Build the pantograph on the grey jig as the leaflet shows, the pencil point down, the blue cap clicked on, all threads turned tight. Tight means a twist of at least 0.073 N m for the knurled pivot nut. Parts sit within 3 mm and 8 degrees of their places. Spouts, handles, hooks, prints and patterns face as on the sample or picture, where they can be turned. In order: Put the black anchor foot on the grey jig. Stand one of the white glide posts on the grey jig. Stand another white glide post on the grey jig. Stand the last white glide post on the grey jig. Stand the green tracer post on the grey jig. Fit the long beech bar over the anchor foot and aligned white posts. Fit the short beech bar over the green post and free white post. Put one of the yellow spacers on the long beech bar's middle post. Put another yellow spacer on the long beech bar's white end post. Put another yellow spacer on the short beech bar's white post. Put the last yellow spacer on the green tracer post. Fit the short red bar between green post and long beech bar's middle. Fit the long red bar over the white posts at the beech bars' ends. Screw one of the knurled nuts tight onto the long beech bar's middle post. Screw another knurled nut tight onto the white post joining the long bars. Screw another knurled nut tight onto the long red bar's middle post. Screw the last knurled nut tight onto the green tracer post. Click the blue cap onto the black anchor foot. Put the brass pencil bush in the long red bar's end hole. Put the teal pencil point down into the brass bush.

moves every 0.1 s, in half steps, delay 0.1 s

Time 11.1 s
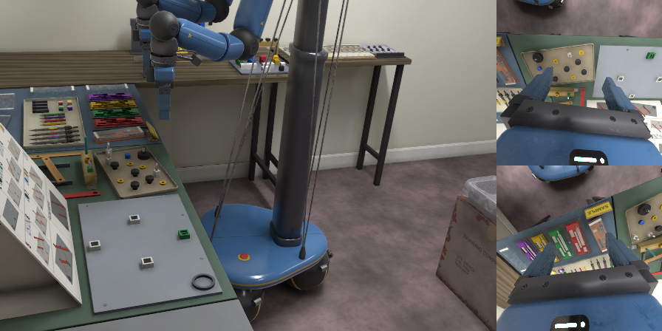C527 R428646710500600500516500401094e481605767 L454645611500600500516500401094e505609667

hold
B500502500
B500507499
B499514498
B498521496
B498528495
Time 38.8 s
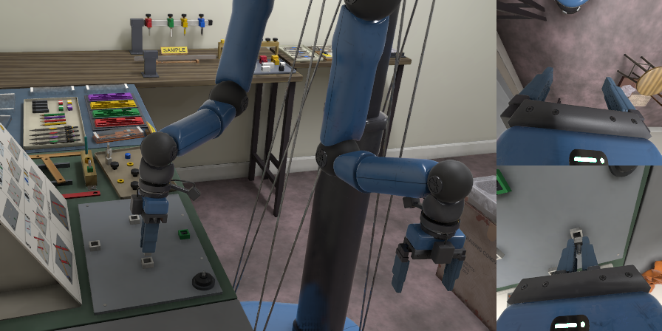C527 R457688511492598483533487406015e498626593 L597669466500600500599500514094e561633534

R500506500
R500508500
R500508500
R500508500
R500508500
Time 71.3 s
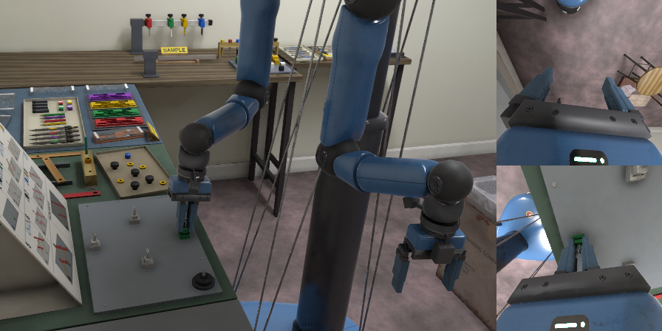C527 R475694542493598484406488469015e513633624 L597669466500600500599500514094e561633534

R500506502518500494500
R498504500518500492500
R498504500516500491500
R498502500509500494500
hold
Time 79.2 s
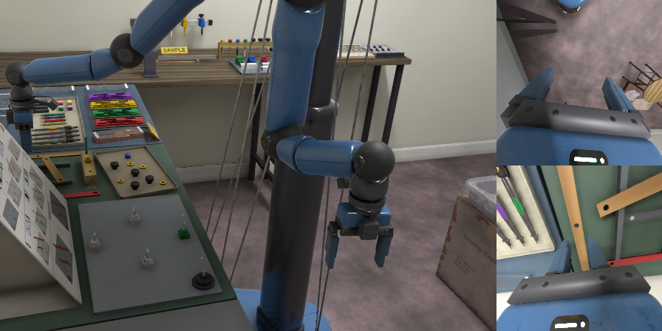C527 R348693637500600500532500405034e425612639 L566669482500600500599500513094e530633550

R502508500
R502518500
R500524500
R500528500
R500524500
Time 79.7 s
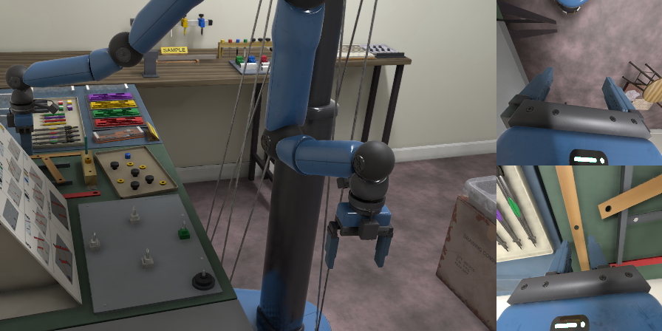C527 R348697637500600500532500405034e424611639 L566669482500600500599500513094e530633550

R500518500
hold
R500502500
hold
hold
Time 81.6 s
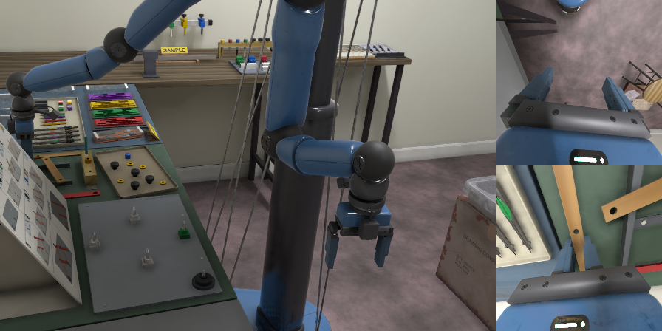C527 R348701637500600500532500405021e421609639 L566669482500600500599500513094e530633550

R500494500
R500484500500500500490
R505464497
R511442494
R525426487498504500500
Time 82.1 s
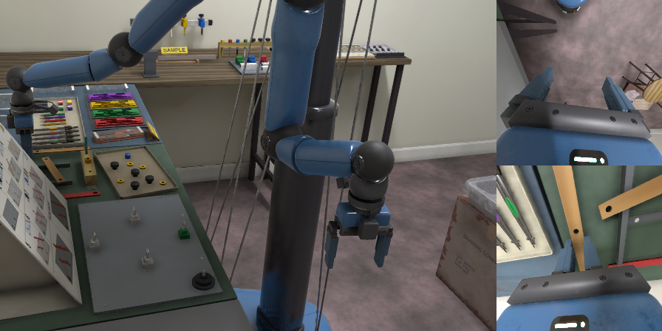C527 R349695637500600500532500405020e424612639 L566669482500600500599500513094e530633550

R539416477498506500500
R555422469498508498500
R570438459498510498500
R579460451498512498500
R585482444496512497500
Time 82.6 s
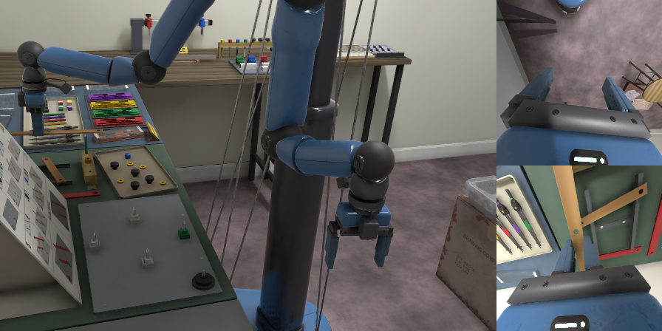C527 R363675628500600499525499403020e440623637 L566669482500600500599500513094e530633550

R588498440496512497500
R586504438496512497500
R585506436496514499500
R583508433496514499500
R580508431496514499500
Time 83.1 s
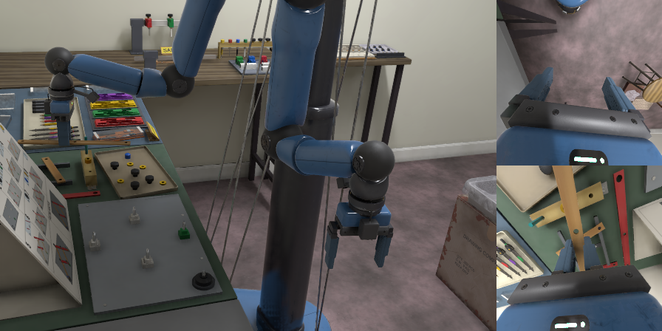C527 R387675611500600496512496401020e461630634 L566669482500600500599500513094e530633550

R578508428494514499500
R576510426494512499500
R575510425496512499500
R573508423496514499500
R569508420496514499500
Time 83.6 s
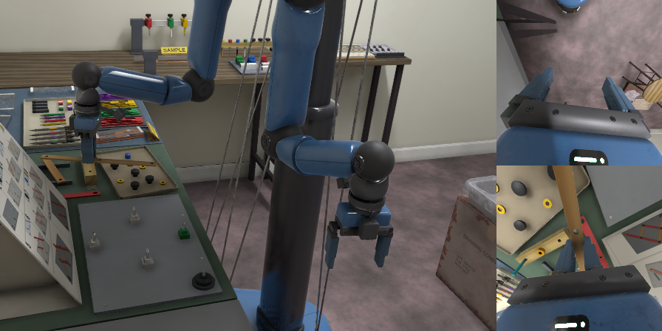C527 R408677591499600492499492400020e475633636 L566669482500600500599500513094e530633550

R566508420496514499500
R564508417494512499500
R562508415494512499500
R561508412496514499500
R557508412496514499500
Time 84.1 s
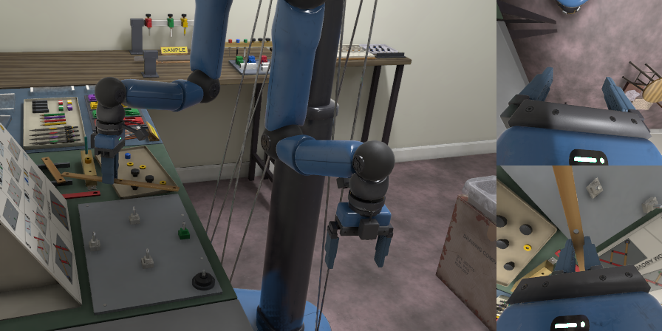C527 R426680568498599489486489402020e479633635 L566669482500600500599500513094e530633550

R553508409494514501500
R552506407496514501500
R550506406496512499500
R548506406496512499500
R546508403496512501500
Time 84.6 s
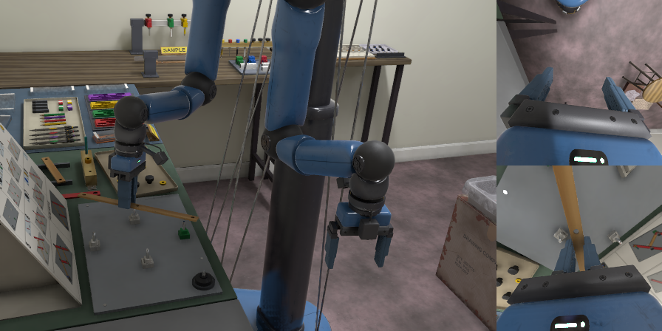C527 R441682543496599487474486405020e476632625 L566669482500600500599500513094e530633550

R542508405496512501500
R537506410496512499500
R529508426496510499500
R521512447498506502500
R510512469498504502500
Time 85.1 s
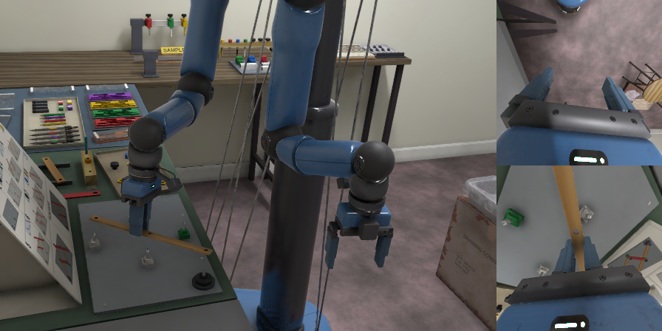C527 R452685520494599485464483408020e475627608 L566669482500600500599500513094e530633550

R505508487
R500504498
hold
hold
hold
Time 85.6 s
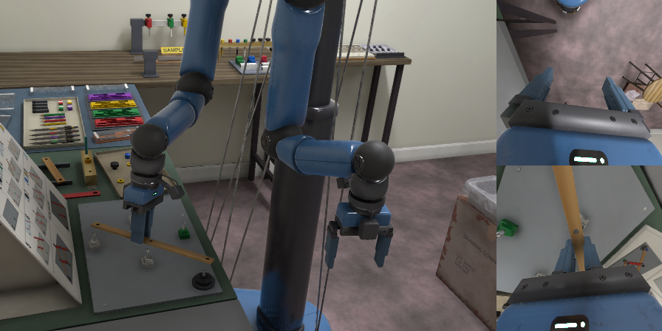C527 R453686517493598484463483409020e475626604 L566669482500600500599500513094e530633550

R500500500
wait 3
R499500496
R496500491
R496500489
R496500489
R496502489
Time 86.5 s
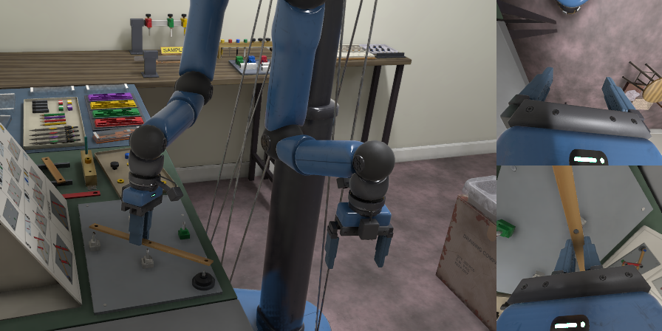C527 R452686516493598484463483409020e474625603 L566669482500600500599500513094e530633550

R496502491
R497502493
R500506498
R502510500
R502510502
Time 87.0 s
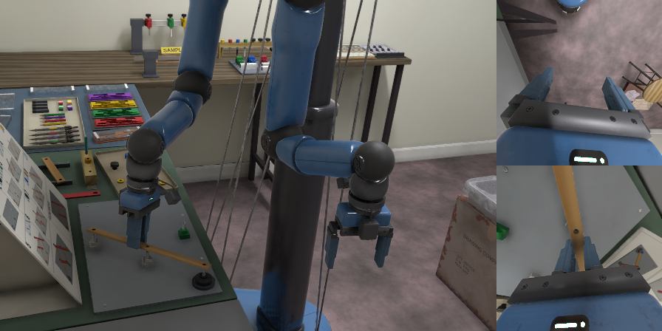C527 R451688513493598484463483409020e474624600 L566669482500600500599500513094e530633550

R500508500
R500506500
R499502496
R499502496
R498504500502500498500
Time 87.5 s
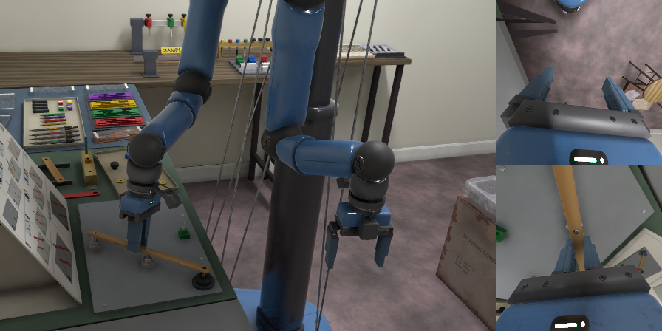C527 R451690513493598484463483409020e474623600 L566669482500600500599500513094e530633550

R500506502
R502506502
R504506503
R501506504
R500506502
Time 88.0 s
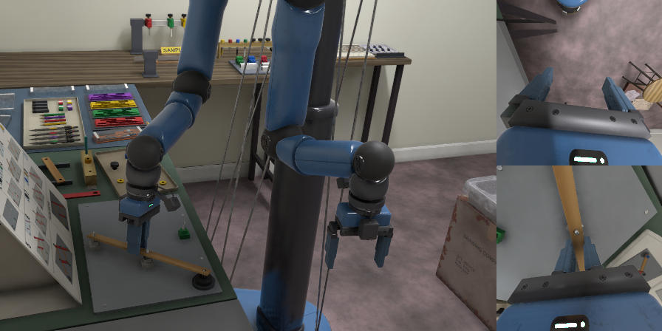C527 R451691513494599485463484409020e473623599 L566669482500600500599500513094e530633550

R498504498
R499502496502500498500
R498502498507500497500
R500502500513500495500
R500504500520500492500
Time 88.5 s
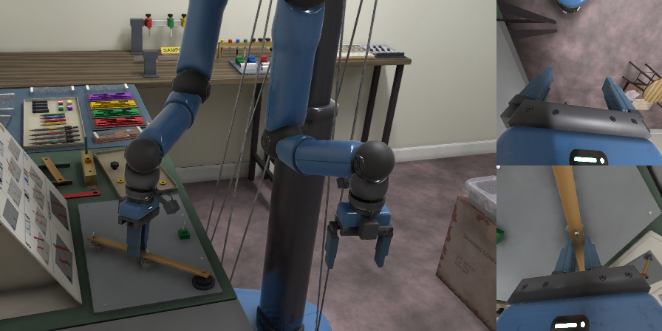C527 R451693513495599487463487408020e473622597 L566669482500600500599500513094e530633550

R500504500520500492500
hold
R502500502502500498500
hold
hold
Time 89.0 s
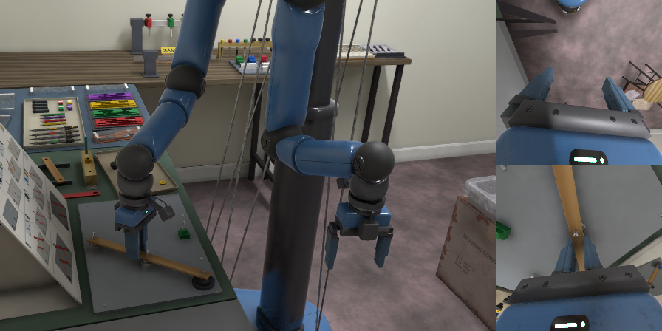C527 R451694513500600500462500407020e470616589 L566669482500600500599500513094e530633550

hold
hold
R500500498500500500513
hold
hold
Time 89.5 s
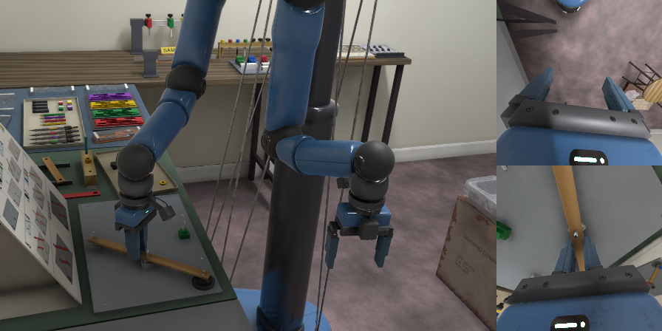C527 R451694513500600500462500407020e470616589 L566669482500600500599500513094e530633550

hold
hold
R498490502
R497480504
R486472520500504500500
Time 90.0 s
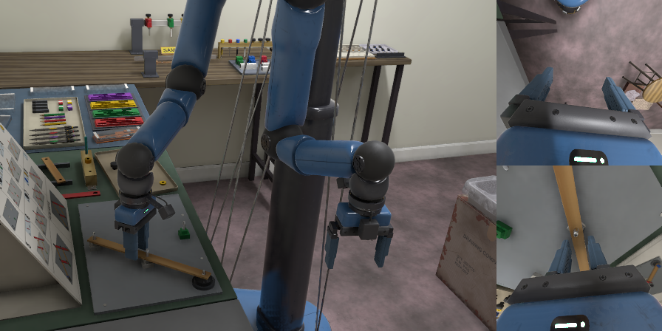C527 R451692513500600500462500407033e470617589 L566669482500600500599500513094e530633550

R469466541500508500500
R453474562500512500500
R441490578500514500500
R436500585502514500500
R433502586502516500500
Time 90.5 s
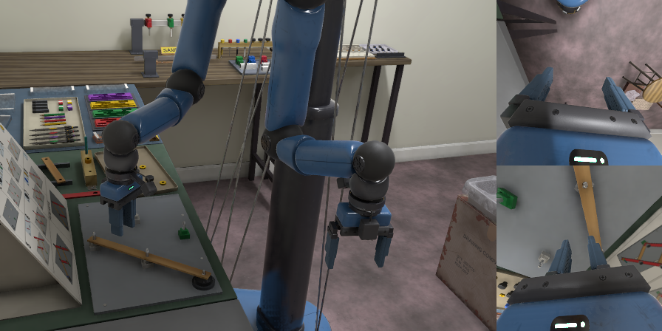C527 R439686529500600499453499412033e469623601 L566669482500600500599500513094e530633550

R434502584500516500500
R436502585500516500500
R436502585502516500500
R434502584502516500500
R434502584502516500500
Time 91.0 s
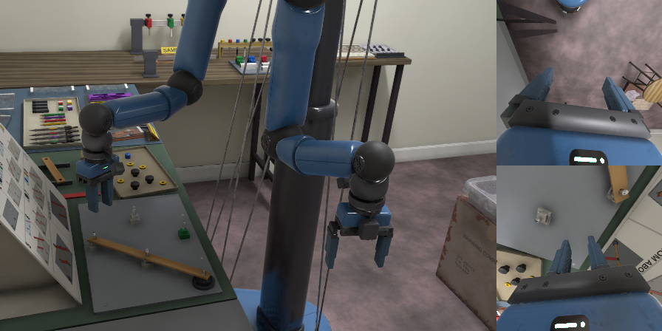C527 R421687552500600499440500420033e467629616 L566669482500600500599500513094e530633550

R434502584502516500500
R436502585500516500500
R436502585500516502500
R436502585502514502500
R434502584502514500500
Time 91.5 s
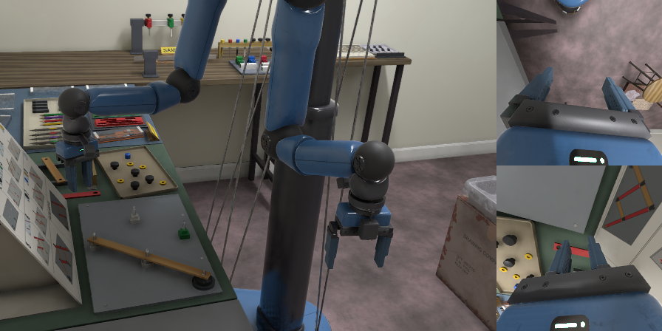C527 R403687576500600499428500430033e465630625 L566669482500600500599500513094e530633550

R434500582502516500500
R434500582502516500500
R436502581500514500500
R439502577500514502500
R453504562502512502500
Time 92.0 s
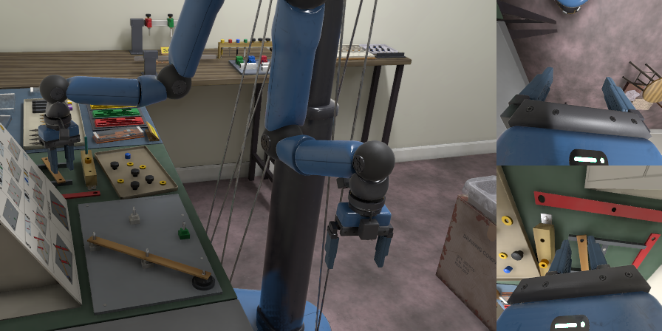C527 R384688599501600499419500441033e459629629 L566669482500600500599500513094e530633550

R466508544502508500500
R481510525502506500500
R492506509
R498502502
hold
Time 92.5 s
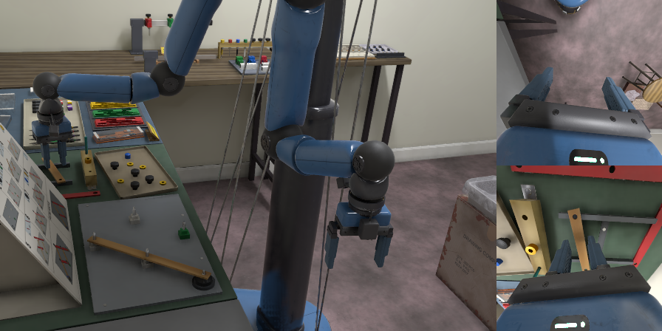C527 R378690608500600500416500446033e454628631 L566669482500600500599500513094e530633550

hold
hold
R500508500
R500516500
R500524500
R500526500
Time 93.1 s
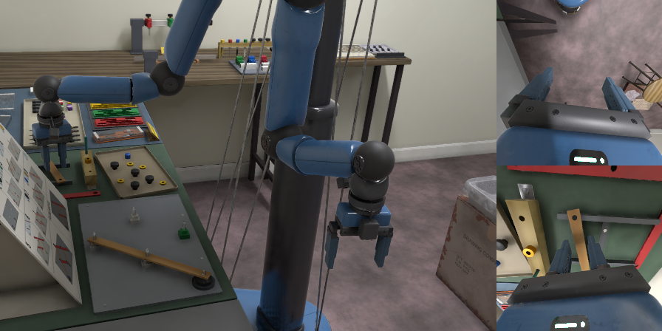C527 R378692608500600500416500446033e454628631 L566669482500600500599500513094e530633550

R500524500
R500518500
hold
R502502500
hold
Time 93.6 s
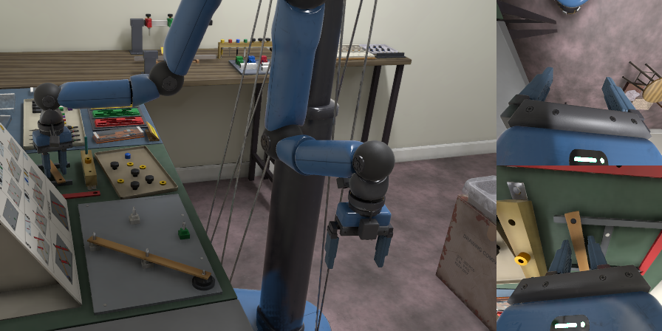C527 R378697608500600500416500446033e453628631 L566669482500600500599500513094e530633550

hold
R500500500500500500481
hold
hold
hold
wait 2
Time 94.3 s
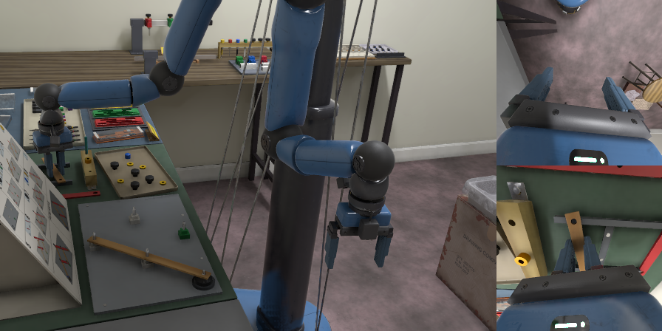C527 R378697608500600500416500446021e453628631 L566669482500600500599500513094e530633550

R500496500
R502488498
R509478496500498500490
R528470483498494502500
R550468467498490502500
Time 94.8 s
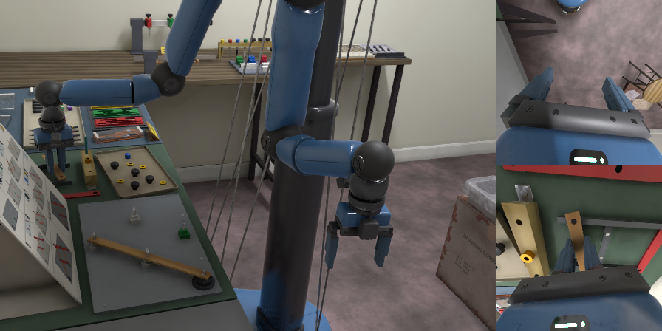C527 R379694607500600500416500445020e455628631 L566669482500600500599500513094e530633550

R571478453497486504500
R583488446497484504500
R587492442497484504500
R587492442495482503500
R587494442496482501500
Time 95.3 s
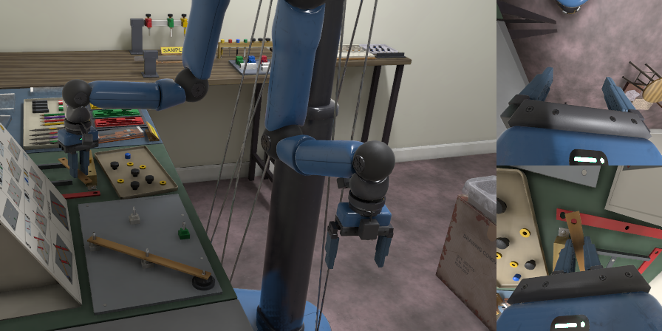C527 R400689593496600497425495434020e471632633 L566669482500600500599500513094e530633550

R587494442496482501500
R588494440495482503500
R590494441495482503500
R590492441496482501500
R588492440496484501500
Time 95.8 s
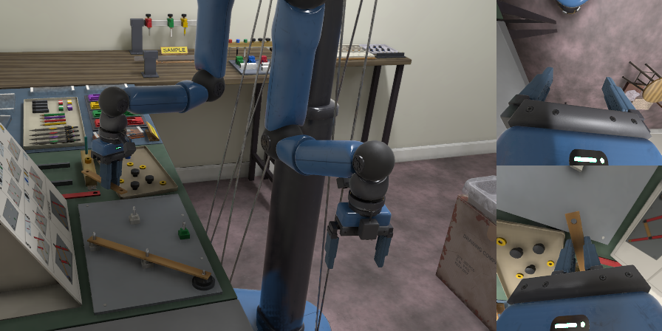C527 R425687577494600493438491422020e482633639 L566669482500600500599500513094e530633550

R588494440496484501500
R588494440494482501500
R588494440494482501500
R588492440493482503500
R585494442496484501500
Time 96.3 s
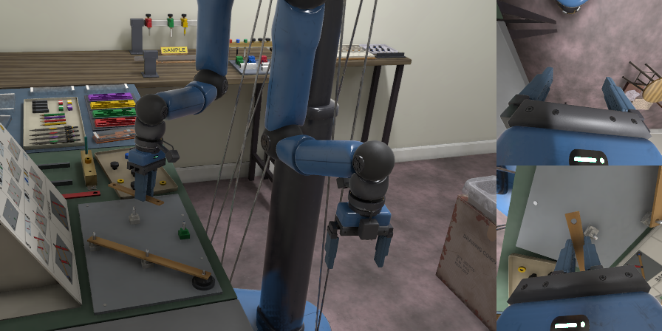C527 R450685560493599488452486413020e484633642 L566669482500600500599500513094e530633550

R578496447496486499500
R559502459496488499500
R539508471498490500500
R520508484
R507506495
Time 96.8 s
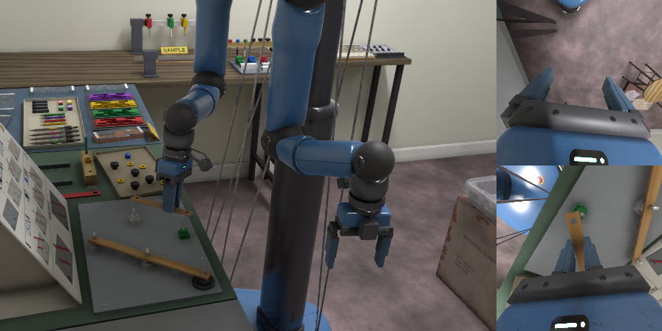C527 R467685549494599484463483409020e483633638 L566669482500600500599500513094e530633550

R500504500498500500500
hold
hold
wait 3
R500500498
R499500496
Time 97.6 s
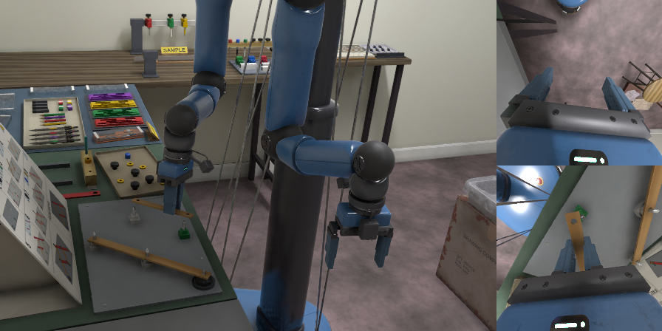C527 R467686549494598484463483409020e483633638 L566669482500600500599500513094e530633550

R498500491
R496502489
R496502491
R496500491
R496500489500502502500
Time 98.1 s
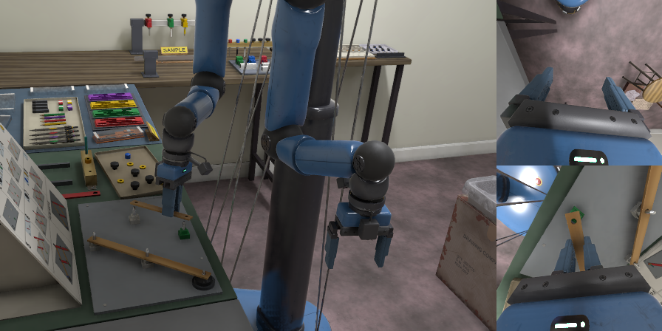C527 R466687547494598484463483409020e482633635 L566669482500600500599500513094e530633550

R496502491
R498508498500500500500
R500510502
R502510502
R502508500
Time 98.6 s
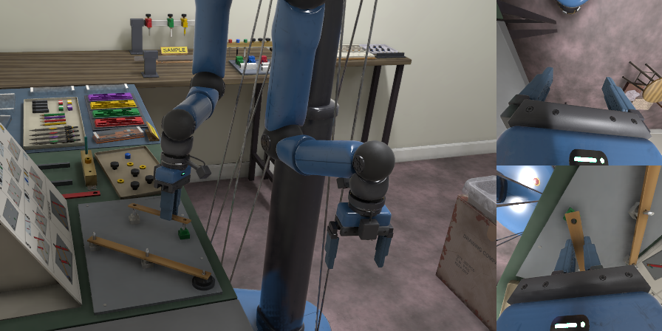C527 R465688545493598484462482409020e482633634 L566669482500600500599500513094e530633550

R500506500
R498504498
R497504495
R498502498507500497500
R500504500511500496500
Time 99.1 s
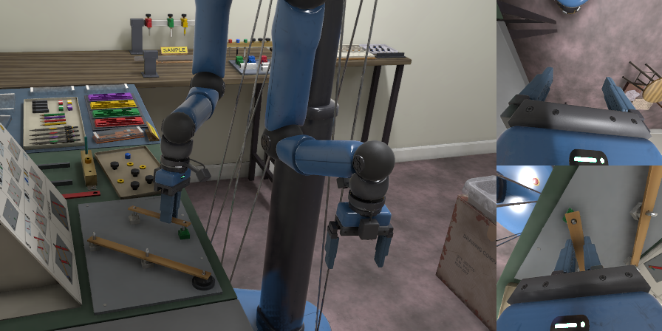C527 R465690545494598484462482409020e482633633 L566669482500600500599500513094e530633550

R500508500511500496500
R500510500511500494500
R500512500513500495500
R500510502513500497500
R502508500509500496500
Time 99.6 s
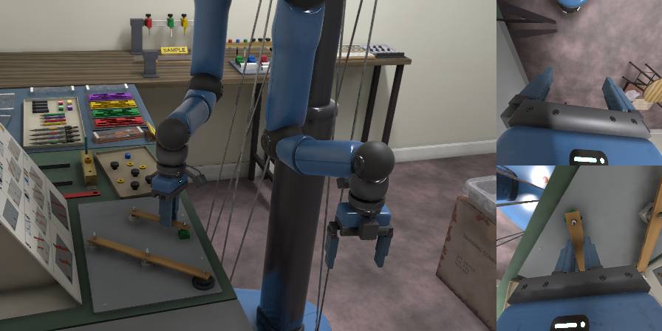C527 R465692545498600495462495408020e481632627 L566669482500600500599500513094e530633550

R502504500505500497500
hold
hold
hold
R500500500500500500511
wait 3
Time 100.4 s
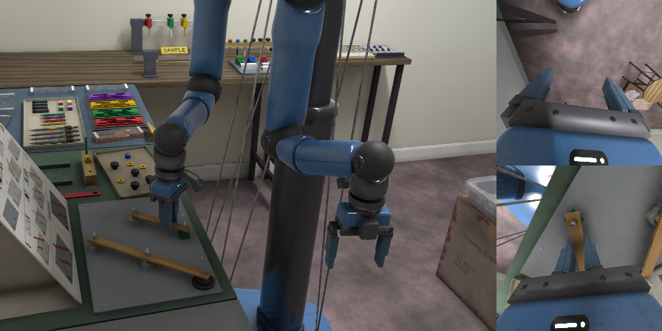C527 R465694545500600500462500408020e480632624 L566669482500600500599500513094e530633550

hold
hold
hold
R500492502
R499482504
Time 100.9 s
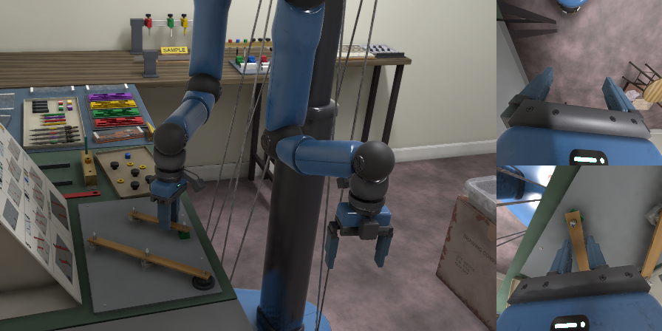C527 R465693545500600500462500408031e480632624 L566669482500600500599500513094e530633550

R497474516500494500500
R495468536500486500500
R489474561500478500500
R485488585500470500500
R484500597502464500500
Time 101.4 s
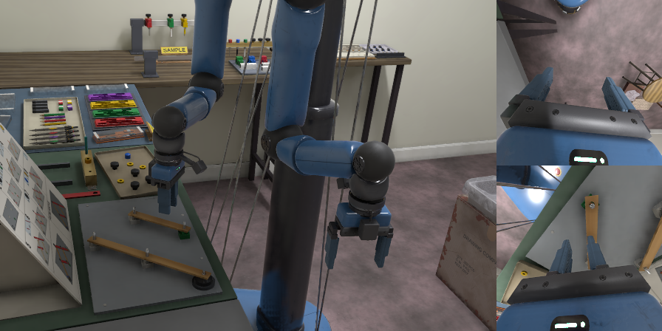C527 R464686555500600499474499403031e481633631 L566669482500600500599500513094e530633550

R483506601502464500500
R482510598500464500500
R482510598500464500500
R482508596502464500500
R482508596502464500500
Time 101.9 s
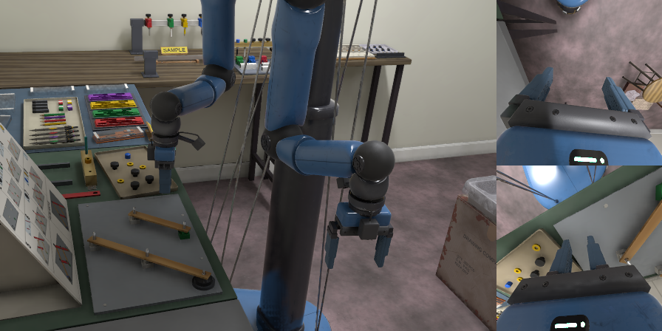C527 R459688583501600499509499400031e489632655 L566669482500600500599500513094e530633550

R482510596500466502500
R485512591500470502500
R487512571502476500500
R491512543502482500500
R496510522502488502500
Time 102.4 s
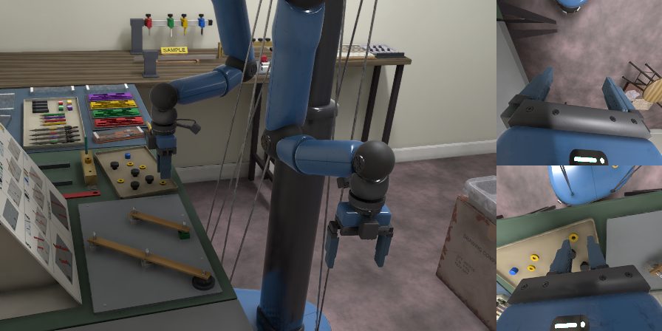C527 R455691606501600499536499407031e505626667 L566669482500600500599500513094e530633550

R498508508
R498504502
R498500500500500500500
R500500500
hold
hold
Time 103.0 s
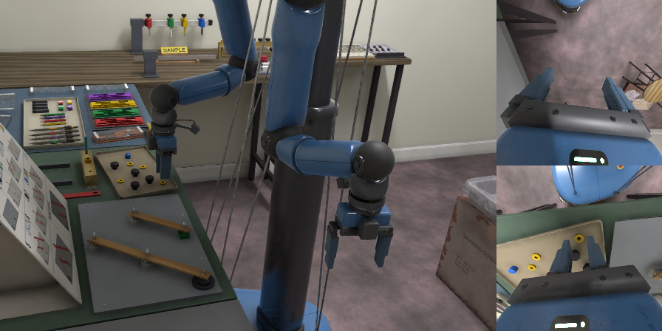C527 R454693608500600500540500408031e508626667 L566669482500600500599500513094e530633550

R498506500
R498514500
R500522500
R500526500
R500524500
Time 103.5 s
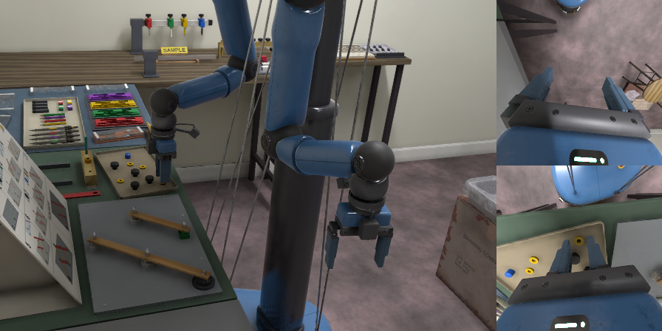C527 R454697608500600500540500408031e507626667 L566669482500600500599500513094e530633550

R500516500
R500508500
hold
hold
R500500502500500500483
hold
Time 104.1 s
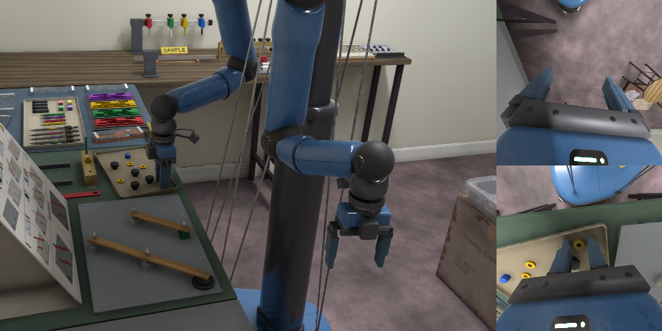C527 R454700608500600500540500408031e507626666 L566669482500600500599500513094e530633550

hold
hold
hold
hold
hold
hold
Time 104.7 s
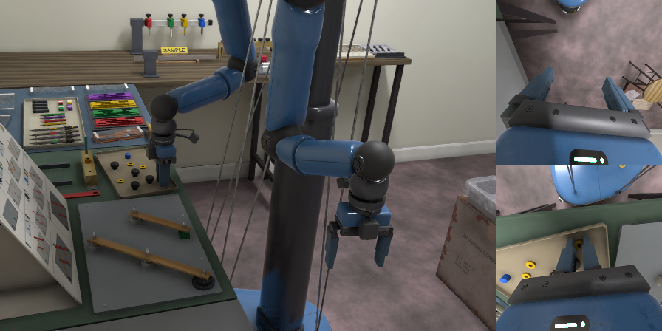C527 R454700608500600500540500408018e507626666 L566669482500600500599500513094e530633550

R500498498500500500495
R501490496
R500480490
R500474469500500498500
R499472445501500496500
R498478422501500496500
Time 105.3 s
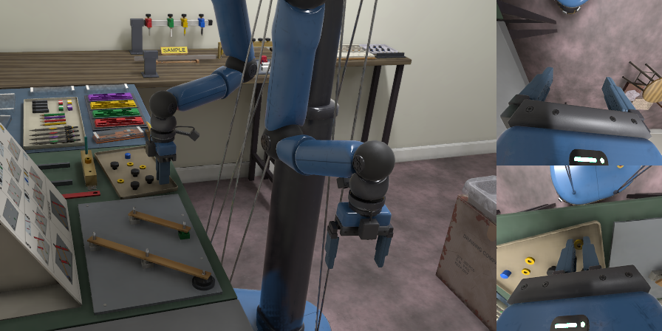C527 R454696605500600500540500408017e504627666 L566669482500600500599500513094e530633550

R499486408503500495500
R500488402503500495500
R500488400501500494500
R500488400
R502488402501500496500
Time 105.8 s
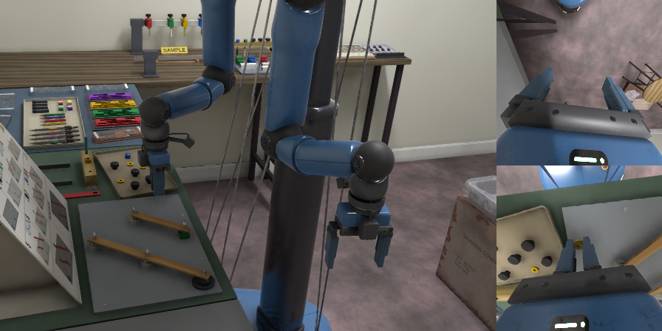C527 R454692580505600502540500408017e488633649 L566669482500600500599500513094e530633550

R502488402501500494500
R500488402501500494500
R498486400501500494500
R500486400
R500488402501500496500
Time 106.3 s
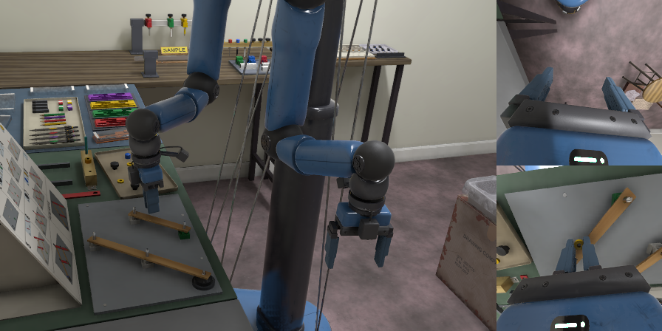C527 R454688552509599504540500408017e477632624 L566669482500600500599500513094e530633550

R500488402501500494500
R500488402
R500488402501500496500
R500490408501500496500
R500492418501500496500
